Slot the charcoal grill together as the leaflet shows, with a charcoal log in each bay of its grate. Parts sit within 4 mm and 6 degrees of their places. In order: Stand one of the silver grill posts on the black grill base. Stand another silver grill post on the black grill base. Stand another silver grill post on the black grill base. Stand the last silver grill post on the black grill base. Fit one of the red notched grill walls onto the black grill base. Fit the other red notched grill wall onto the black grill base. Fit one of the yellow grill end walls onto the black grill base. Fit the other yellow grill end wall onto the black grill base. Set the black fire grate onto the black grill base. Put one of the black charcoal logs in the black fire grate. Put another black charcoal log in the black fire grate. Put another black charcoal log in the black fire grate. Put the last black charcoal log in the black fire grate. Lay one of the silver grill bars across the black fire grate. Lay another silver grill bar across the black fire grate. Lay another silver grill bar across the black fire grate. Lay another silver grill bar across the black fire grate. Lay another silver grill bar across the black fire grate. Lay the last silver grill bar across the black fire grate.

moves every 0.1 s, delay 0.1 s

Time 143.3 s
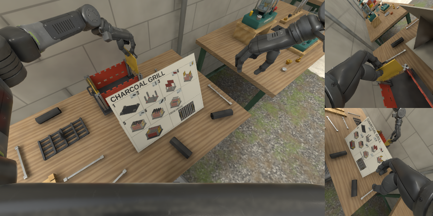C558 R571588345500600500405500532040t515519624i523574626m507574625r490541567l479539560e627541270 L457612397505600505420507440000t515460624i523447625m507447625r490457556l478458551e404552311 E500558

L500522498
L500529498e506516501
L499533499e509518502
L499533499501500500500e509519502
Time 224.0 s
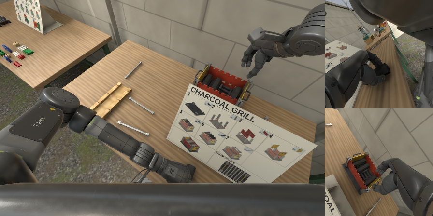C558 R571588346500600500509500600040t515519624i524575626m506574625r490540566l478539560e627538268 L518662261540590482419544538029t515477624i524433625m506433625r491460561l479460555e418589306 E500558

L499491503500499500500l500500498
L498482508500498501500r500499497l500500498
L496472515500496501500
L494462524501494501500l500499498
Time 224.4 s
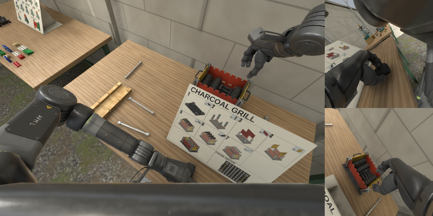C558 R571588346500600500509500600040t515519624i524575626m506574625r490540566l478539560e627538268 L517658263540590482418544537029t515477624i524433625m506433625r491459558l479460553e417588307 E500558

L492456532501493502500r499499498
L491453537501492502500
L491453539500491502500
L491453540500490502500r500498499l500499499
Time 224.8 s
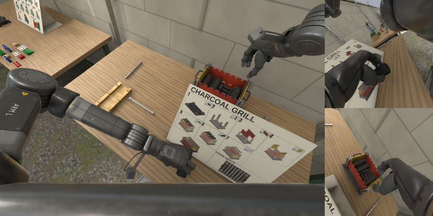C558 R571588346500600500509500600040t515519624i524575626m506574625r490540566l478539560e627538268 L514641276539591487413541528029t515477624i524433625m506433625r490458556l479459551e410575310 E500558

L491454539500491503500
L491454538500491503500
L491455540500491503500
L490459542500490503500
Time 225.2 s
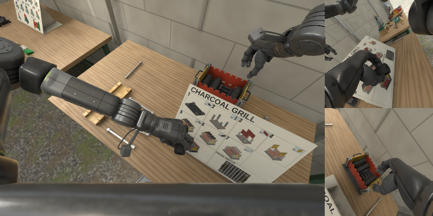C558 R571588345500600500509500600040t515519624i524575626m506574625r490540566l478539560e627538267 L511623292537593492409538517029t515477624i524433625m506433625r490457556l478458550e405553312 E500558

L490466546500490502500
L489476550500490502500
L487486554500491503500
L487493557500491503500
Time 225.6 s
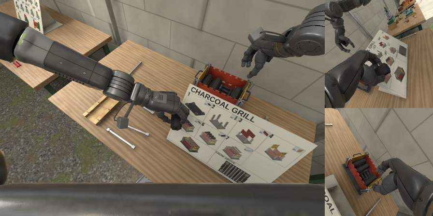C558 R571588346500600500509500600040t515519624i524575626m506574625r490540566l478539560e628538267 L507611311535594496406535504029t515477624i524433625m506433625r490457556l478458550e408528311 E500558

L487497559500491503500e517481499
L486499560500490503500e509497502
L485501559500490503500e506504504
L486503559500490502500e507509506
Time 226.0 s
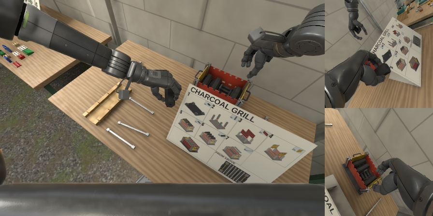C558 R571588345500600500509500600040t515519624i524575626m506574625r490540566l478539560e627538267 L502611334531595500405531492029t515477624i524433625m506433625r490457556l478458550e415518310 E500558

L487504559500490502500e508514508
L487505559500490502500e508517509
L487504558500491503500e509520510
L487505556499491503500e510525511
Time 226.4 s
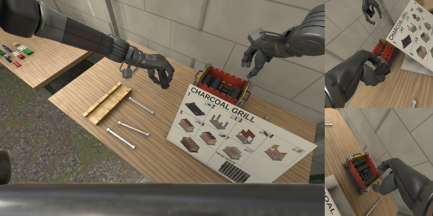C558 R571588345500600500509500600040t515519624i524575626m506574625r490540566l478539560e627538267 L497613358528596503406528479029t515477624i524433625m506433625r490457556l478458550e418523313 E500558

L488505551499491502500e510526510
L490504543500492501500e508523507
L493501529500495501500e505517504
L495500517500497501500
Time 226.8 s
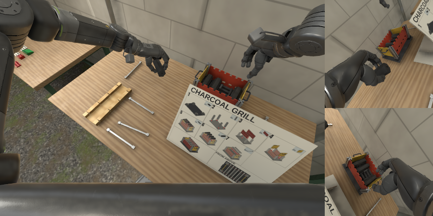C558 R571588345500600500509500600040t515519624i524575626m506574625r490540566l478539560e627538267 L493615377525597504408525469029t515477624i524433625m506433625r490457556l478458550e422532316 E500558

L498499506
L499499501501499500500
hold
hold
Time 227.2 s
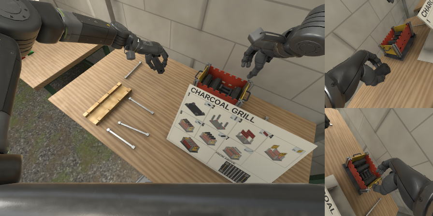C558 R571588345500600500509500600040t515519624i524575626m506574625r490540566l478539560e627538267 L492616380524597504409524467029t515477624i524433625m506433625r490457556l478458550e423535317 E500558

L498498499
B501502495
B502506486
B503510475
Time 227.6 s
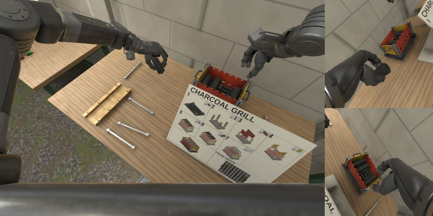C558 R571588345500600500509500600040t515519624i524575626m506574625r490540566l478539560e627538268 L492616381524597504409524467029t515477624i524433625m506433625r490457556l478458550e422535317 E500558

B505513465
L498499499 B507517456
B508521448
B509523440
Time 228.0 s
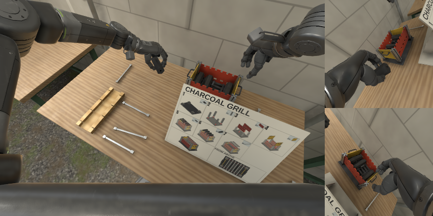C558 R571588345500600500509500600040t515519624i524575626m506574625r490540566l478539560e627538270 L492616381524597504409524467029t515477624i524433625m506433625r490457556l478458550e422535315 E500558

Lt500484496m500509496 B510525433
B511528427
B512529424
B513530423
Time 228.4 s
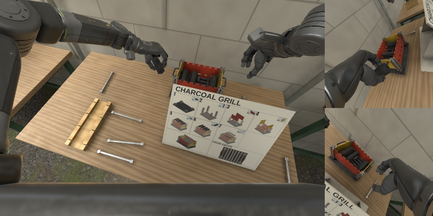C558 R571588345500600500509500600040t515519624i524575626m506574625r490540566l478539560e628538270 L492616381524597504409524467029t515477624i524433625m506433625r490457556l478458550e422535315 E500558

B513531420
B512530421
B512530421
B512529424
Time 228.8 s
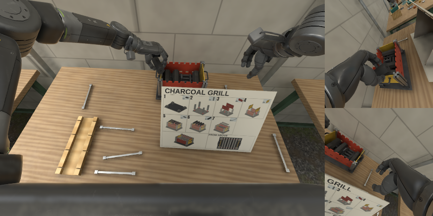C558 R571588345500600500509500600040t515519624i524575626m506574625r490540566l478539560e628538271 L492616381524597504409524467029t515477624i524433625m506433625r490457556l478458550e423535314 E500558

B511527429
B511525434
B509523440
B508520447
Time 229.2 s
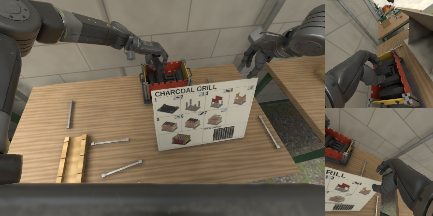C558 R571588345500600500509500600040t515519624i524575626m506574625r490540566l478539560e628538270 L493616381524597504409524467029t515477624i524433625m506433625r490457556l478458550e423535315 E500558

B506517457
B505513466
B504510475
B502506485
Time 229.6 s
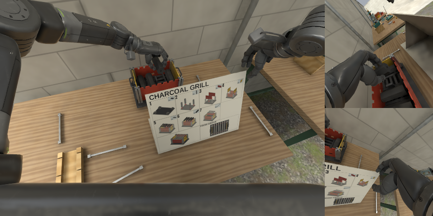C558 R571588345500600500509500600040t515519624i524575626m506574625r490540566l478539560e628538268 L493616380524597504409524467029t515477624i524433625m506433625r490457556l478458550e423535316 E500558

hold
hold
L500501497 B500500500
L499505497
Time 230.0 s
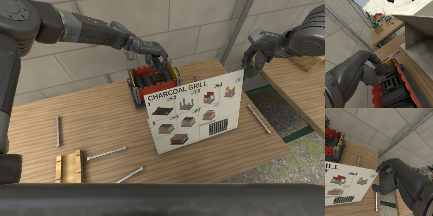C558 R571588345500600500509500600040t515519624i524575626m506574625r490540566l478539560e628538267 L492616380524597504409524467029t515477624i524433625m506433625r490457556l478458550e423535317 E500558

L498513497500499500500e494515501
L498519498e493523502
L500521498e495525502
L501518499e499521502
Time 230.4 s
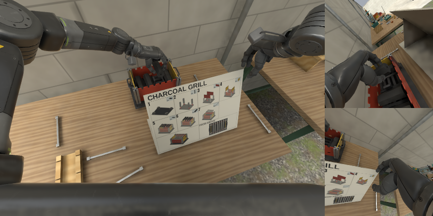C558 R571588345500600500509500600040t515519624i524575626m506574625r490540566l478539560e627538267 L492622380524597504409524467029t515477624i524433625m506433625r490457556l478458550e421539317 E500558

L501512499e500514501
L500506499e500509500
hold
hold
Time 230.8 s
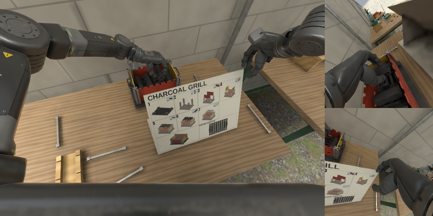C558 R571588345500600500509500600040t515519624i524575626m506574625r490540566l478539560e627538267 L493627380524597504409524466029t515477624i524433625m506433625r490457556l478458550e421546318 E500558

hold
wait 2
L499499499501500500500
L499501498503500500500
L499505498504499500500
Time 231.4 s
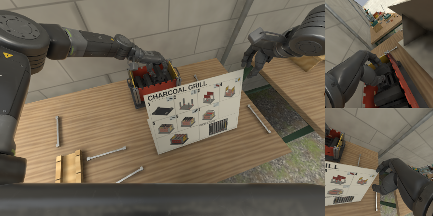C558 R571588345500600500509500600040t515519624i524575626m506574625r490540566l478539560e627538267 L493627380524597505409524467029t515477624i524433625m506433625r490457556l478458550e421546318 E500558

L499511498504499501500
L499518498503500501500
L501524499
L501525500501500500500
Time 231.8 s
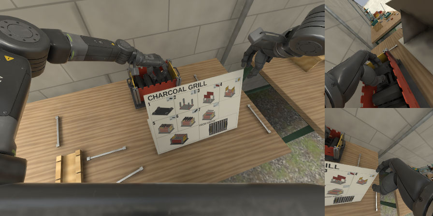C558 R571588345500600500509500600040t515519624i524575626m506574625r490540566l478539560e628538267 L493631380523597509409525467029t515477624i524433625m506433625r490457556l478458550e420549318 E500558

L502523500
L501516500
L500510499501500500500
L499504499
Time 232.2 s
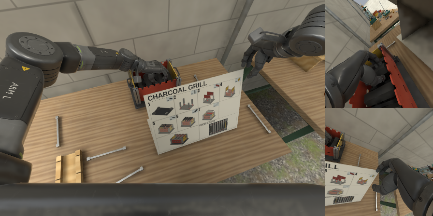C558 R571588345500600500509500600040t515519624i524575626m506574625r490540566l478539560e627538267 L494641380523597510409525467029t515477624i524433625m506433625r490457556l478458550e422557318 E500558

hold
hold
hold
L499499499t500491498i500504499m500505498
Lt499500500i500501500m500501500
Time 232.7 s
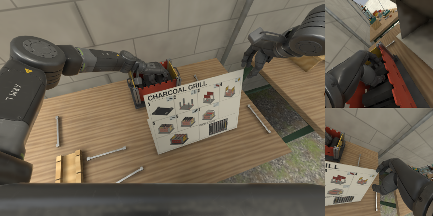C558 R571588345500600500509500600040t515519624i524575626m506574625r490540566l478539560e627538267 L494642380523597511409525467029t515477624i524433625m506433625r490457556l478458550e422559318 E500558

L499499499t500501500i500499500m500499500
Lt500501500i500498500m500498500
Lt500501500i500498500m500498500
Li500498500
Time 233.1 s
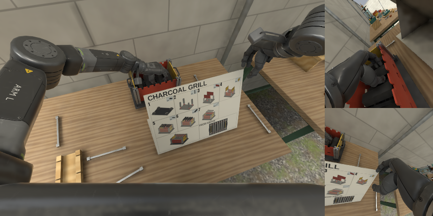C558 R571588345500600500509500600040t515519624i524575626m506574625r490540566l478539560e627538267 L494642380523597511409525467033t515480624i524432625m506432625r490457556l478458550e422559318 E500558

hold
hold
L499496499
L498492498
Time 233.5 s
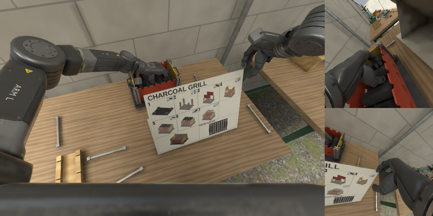C558 R571588345500600500509500600040t515519624i524575626m506574625r490540566l478539560e627538267 L494642380523597511409525467035t515481625i524430625m506431625r490457556l478458550e422559318 E500558

L496486498
L494480497t500499500i500499500m500498500r500501502l500501501
L494478497t500498500r500504503l500502505
L494479497i500499500r500501505l500501504
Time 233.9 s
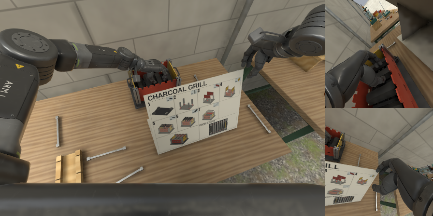C558 R571588345500600500509500600040t515519624i524575626m506574625r490540566l478539560e627538267 L492636379523597511409525467035t515480625i524430625m506430625r490458557l478459551e420555317 E500558

L496484497r500501504l501502504
L497490498t500499500r500500506l501501504
Lr500501505l501501504
Lr500500504
